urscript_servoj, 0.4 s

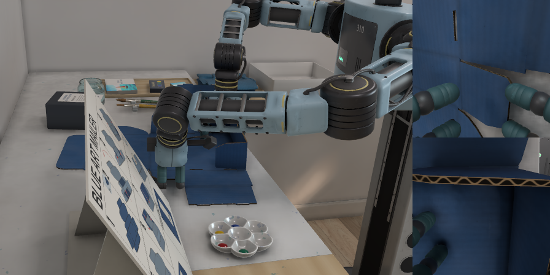R joints 95 21 -108 99 -88 73 77, 429 -29 15, 1 1 -100, -100 0 -1, 75, tips 18 -50 130, 19 41 131, -19 40 131, -19 -42 130. L joints 74 40 -81 62 -68 73 105, 579 186 25, 0 -55 -83, 0 83 -55, 35, tips 19 26 110, 19 -25 110, -19 -25 110, -19 26 110. Torso joints 638. Base. Camera 623 1107 486, -12 -92 -38, -99 11 5
servoj([1.6546, 0.3728, -1.8772, 1.7352, -1.5412, 1.2776, 1.3490]) # right
rq_move(84) # right
set_thumb([0.018, -0.050, 0.130]) # right
set_index([0.019, 0.041, 0.131]) # right
set_middle([-0.019, 0.040, 0.131]) # right
set_ring([-0.019, -0.042, 0.130]) # right
servoj([1.2970, 0.7024, -1.4150, 1.0899, -1.1806, 1.2654, 1.8353]) # left
rq_move(176) # left
set_thumb([0.019, 0.026, 0.110]) # left
set_index([0.019, -0.025, 0.110]) # left
set_middle([-0.019, -0.025, 0.110]) # left
set_ring([-0.019, 0.026, 0.110]) # left
set_torso([0.638])
set_base([0.000, 0.000, 0.0000])

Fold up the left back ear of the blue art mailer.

servoj([1.6229, 0.3579, -1.8792, 1.6835, -1.5046, 1.2830, 1.2970]) # right
rq_move(117) # right
set_thumb([0.018, -0.044, 0.131]) # right
set_index([0.019, 0.040, 0.132]) # right
set_middle([-0.019, 0.037, 0.131]) # right
set_ring([-0.019, -0.037, 0.131]) # right
servoj([1.3612, 0.6721, -1.4089, 1.1446, -1.1865, 1.2873, 1.9474]) # left
rq_move(196) # left
set_thumb([0.019, 0.022, 0.109]) # left
set_index([0.019, -0.020, 0.108]) # left
set_middle([-0.019, -0.020, 0.108]) # left
set_ring([-0.019, 0.021, 0.108]) # left
set_torso([0.637])
set_base([0.000, 0.000, -0.0002])
